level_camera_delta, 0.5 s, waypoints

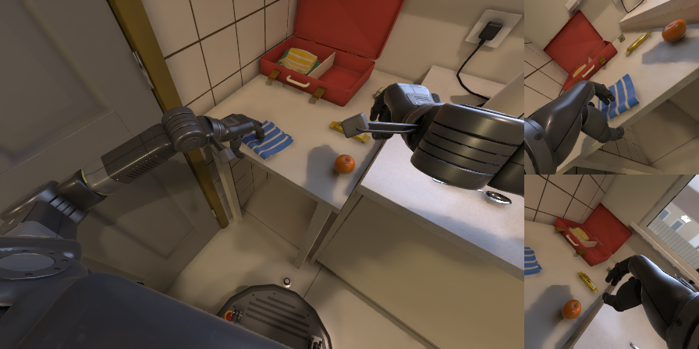R 222 299 326, 9 91 41, 20 -42 88, 20, tips 15 29 124, 23 64 125, 6 65 125, -10 40 66, -21 39 60. L -46 459 422, 20 96 19, -68 28 -68, 57, tips 15 -11 124, 23 -82 125, 6 -83 125, -10 -40 66, -22 -39 59. Base. Head 19 50. Camera 1321, -2 82 57, 100 3 0

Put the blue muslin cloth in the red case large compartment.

R500500500500500500499t500500500i500500500m500500500r500500500l500500500 L501516500502500499501t500500500m500500499r500500500l500500500 B500500500 E500499
